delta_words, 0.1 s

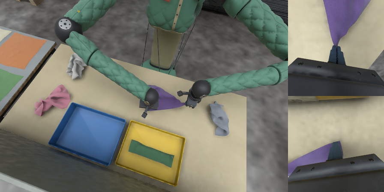R 56 834 266, 0 100 0, -99 0 12, 0. L 306 783 290, 0 100 0, 32 0 95, 2. Base. Camera 847, 3 92 40, 100 -4 0

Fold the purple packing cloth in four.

R right 1 up 1 near 1 ccw 1 open 11 L right 0 tipaway 0 close 2 B500500500
